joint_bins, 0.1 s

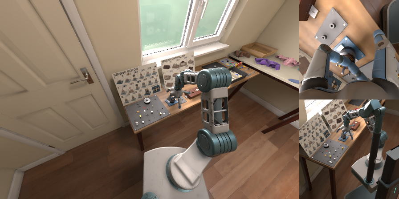R joints 53 -62 36 98 1 37 -108, 607 -62 796, 15 1 -99, -45 89 -5, 0, tips 0 -8 128, 98 0 156, 0 9 128, -97 0 156. Torso joints 528. Base. Head -1 50. Camera 17 162 1495, 64 -1 -77, -1 -100 0

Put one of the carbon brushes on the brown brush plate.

128 132 130 125 120 131 129 0 128 128 128 128 128 128 128 128 128 128 128 128 128 128 128 128 128 128
